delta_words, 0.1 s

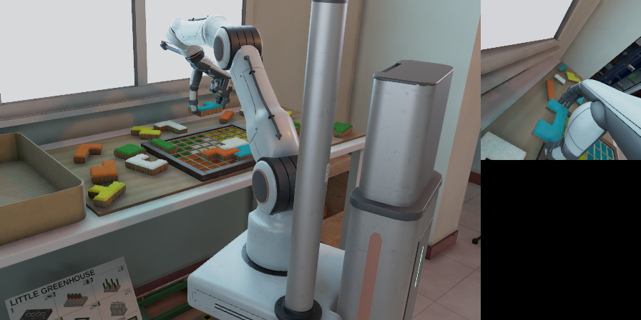R -94 464 1671, -1 100 0, 70 0 71, 98, tips 21 8 176, 34 127 178, 9 127 178, -14 60 80, -31 59 73. Base. Camera 570, 2 37 93, 100 -4 0

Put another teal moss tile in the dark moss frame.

R right 16 down 1 near 17 cw 9 close 14t501522499i499489500m500488499r500500500l501500501 B500500500
